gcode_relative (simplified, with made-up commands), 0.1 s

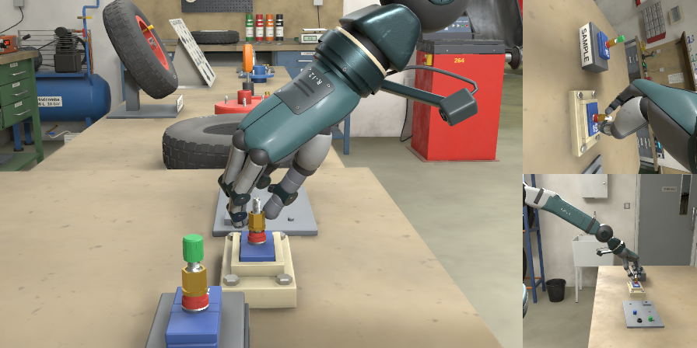R 621 -144 67, 14 -43 -89, 96 30 0, 8, tips 15 30 124, 15 64 126, 7 43 72. Camera 787 335 240, -32 -91 -26, -94 34 -1

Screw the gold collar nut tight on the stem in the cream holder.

G91 G1 X0.0 Y0.0 Z0.0 A-0.1 B-0.1 C0.2 S4.5
M100 (thumb) -0.1 4.2 0.0
M100 (index) 1.1 -5.8 0.1
M100 (middle) 0.0 0.9 1.4
